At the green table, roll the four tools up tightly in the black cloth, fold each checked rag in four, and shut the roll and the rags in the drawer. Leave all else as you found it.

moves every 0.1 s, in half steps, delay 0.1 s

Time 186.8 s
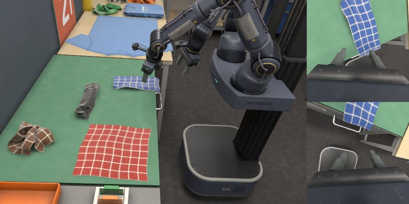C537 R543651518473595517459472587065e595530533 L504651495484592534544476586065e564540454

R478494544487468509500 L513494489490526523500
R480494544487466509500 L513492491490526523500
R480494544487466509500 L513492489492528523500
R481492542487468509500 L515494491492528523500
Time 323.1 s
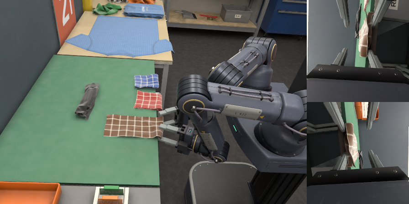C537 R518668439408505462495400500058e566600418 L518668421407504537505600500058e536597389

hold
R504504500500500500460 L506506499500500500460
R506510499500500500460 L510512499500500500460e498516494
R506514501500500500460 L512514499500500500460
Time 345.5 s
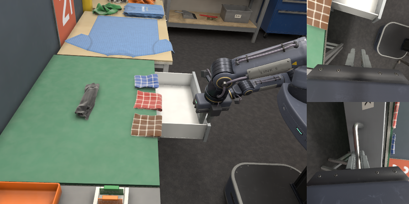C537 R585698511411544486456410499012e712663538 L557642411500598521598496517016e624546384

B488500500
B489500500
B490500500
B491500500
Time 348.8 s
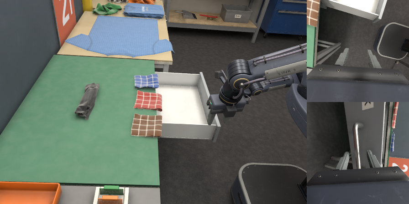C537 R598696511411544486456410499050e727659539 L569643411497598521598498521050e636543383

R547444504498500498500 L533502489507478511500
R528432498499500494500 L531502487507478511500
R513424493501500492500 L531502487507478511500
R501420490499500490500 L531504487505480512500
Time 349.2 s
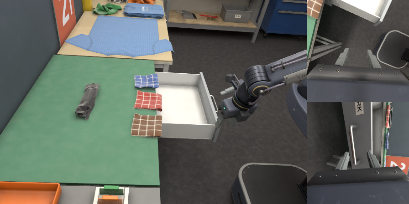C537 R607684512412546486454411500050e732651543 L575643409486596525593504536050e643537379

R497418486499500486500 L533504487505478512500
R492424481500500480500 L533502487507478509500
R490424477502500472500 L533502487507478509500
R486426475501500468500 L533502487507480511500
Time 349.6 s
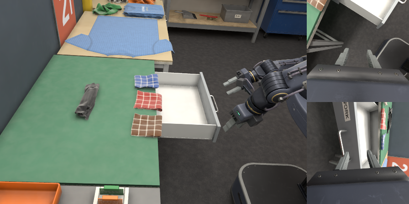C537 R606669509419556486443418500050e719643556 L581644406475593526586509550050e649533376

R486430473501500468500e365430566 L531502487505480512500
R492456481500500480500 L521500490
R499482492 L510500497502496502500
hold
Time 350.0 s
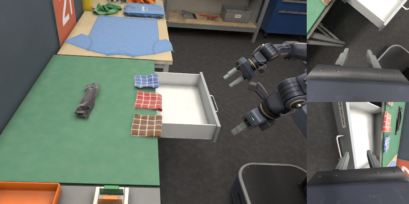C537 R603657505430570486429429500050e701633564 L586645404467591525579512559050e653531374

hold
R500500498
R499500494
R501502484498496498500 L502498498
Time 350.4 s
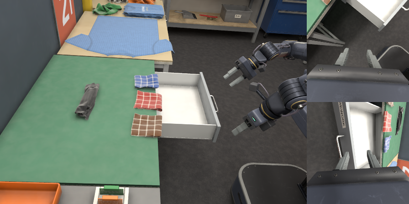C537 R603657505430570486429429500050e700634564 L586645404467591526579512560050e653531374

R503504470496490496500
R504508453496484494500e473486508
R507510439493480493500e461478509
R512514425491476491500e451474508
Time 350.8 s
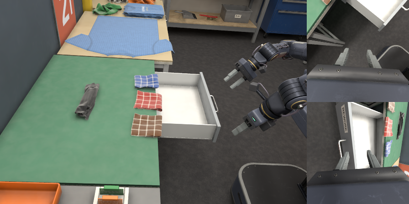C537 R603659497434572478427431496050e695631565 L586645404467591526579512560050e653531374

R519514414489472489500e442472505
R526516403489466485500e432466506
R536518399486464481500e424460502
R546520398486464479500e420452499
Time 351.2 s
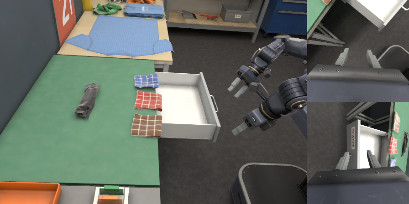C537 R607662480447575460423438485050e681625566 L586645404467591526579512560050e653531374

R556520399488464477500e411446491
R562518402490464475500e404442484
R567516410490466471500e404438476
R570514420492470471500e405430470
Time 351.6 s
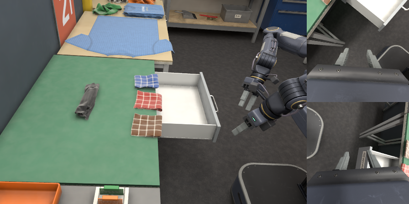C537 R618667459472578444419449470050e662613564 L586645404467591526579512559050e653531374

R570512430495474470500e402422458
R567512440497478468500e405416448
R558510451499484470500e412412437
R547506460502490474500e422410428
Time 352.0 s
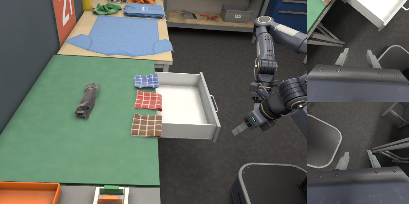C537 R632670446500579438416466457050e643597553 L586645404467591526579512560050e653531374

R535504467506496475500e429408420
R520502472508502479500e441406415
R504500478509508485500e454406410
R497498484509512491500e468406410
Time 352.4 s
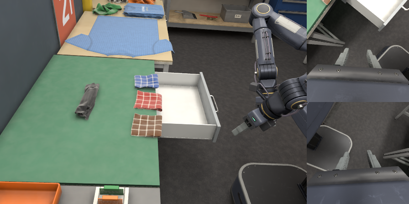C537 R638671439513580442412482455050e631577536 L586645404467591526579512559050e653531374

R490500495512514495500e482410409
R484500505514514499500e494412410
R479500514514516505500e507414411
R474494522515518509500e519418416
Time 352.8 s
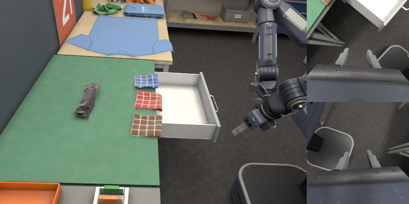C537 R635671439510585447408488463050e629559518 L586645404467591526579512560050e653531374

R466488525515520513500
R454480526513522517500
R448474524510524521500
R442466523506524524500
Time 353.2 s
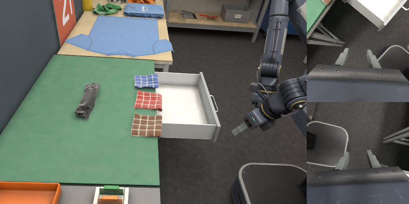C537 R627668444494589455405481476050e636544503 L586645404467591526579512559050e653531374

R442458521504522524500
R442452521504522526500e549454464
R443450519502522526500e547460468
R447450518500520524500e546466472
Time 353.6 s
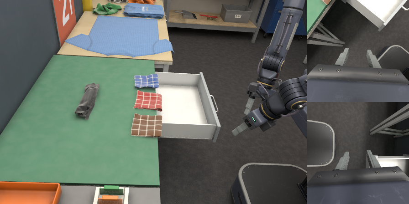C537 R614660448472588461407465490050e646534495 L586645404467591526579512559050e653531374

R455452516498518522500e540472477
R461454513498516520500e539476483
R467458511498514518500e533480485
R473464510497512514500
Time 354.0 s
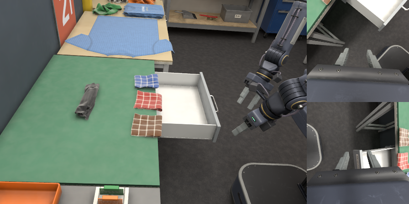C537 R605650451455582464412452502050e654529491 L586645404467591526579512559050e653531374

R481472510497510512500
R487480507499506508500
R494488502
R498494500500502502500
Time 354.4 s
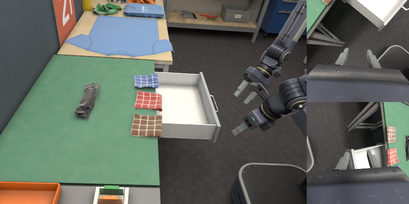C537 R601645453447577466416446508050e657527491 L586645404467591526579512559050e653531374

hold
hold
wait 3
R502500502
hold
